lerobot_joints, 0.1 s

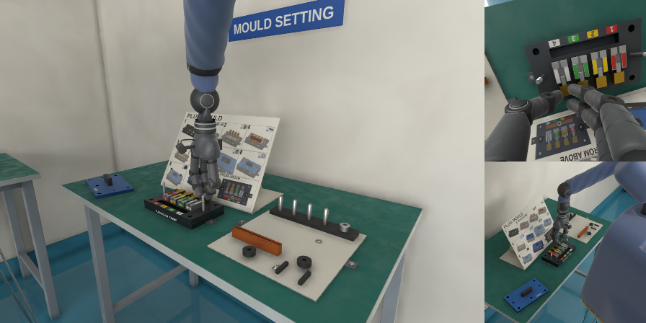R joints 100 35 -118 111 -63 0 73, 690 -147 843, 0 6 -100, -3 100 6, 6, tips 0 -15 176, 15 14 178, -15 13 178. Torso joints 709. Base. Camera 378 -854 1136, 51 82 -26, 85 -53 -1
{"j1.pos": 99.7, "j2.pos": 34.9, "j3.pos": -118.2, "j4.pos": 111.4, "j5.pos": -62.9, "j6.pos": 0.0, "j7.pos": 72.8, "grip.pos": 4, "thumb_x.pos": 0.0, "thumb_y.pos": -14.8, "thumb_z.pos": 176.3, "index_x.pos": 15.2, "index_y.pos": 14.0, "index_z.pos": 177.8, "middle_x.pos": -15.2, "middle_y.pos": 13.4, "middle_z.pos": 177.6, "t1.pos": 708.9, "forward.pos": 0.0, "left.pos": 0.0, "turn_left.pos": 0.0}

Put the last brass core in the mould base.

{"j1.pos": 99.7, "j2.pos": 35.0, "j3.pos": -118.2, "j4.pos": 111.4, "j5.pos": -62.9, "j6.pos": 0.0, "j7.pos": 72.8, "grip.pos": 8, "thumb_x.pos": 0.0, "thumb_y.pos": -18.4, "thumb_z.pos": 176.7, "index_x.pos": 15.2, "index_y.pos": 16.1, "index_z.pos": 178.2, "middle_x.pos": -15.2, "middle_y.pos": 16.3, "middle_z.pos": 178.0, "t1.pos": 709.0, "forward.pos": 0.0, "left.pos": 0.0, "turn_left.pos": 0.0}
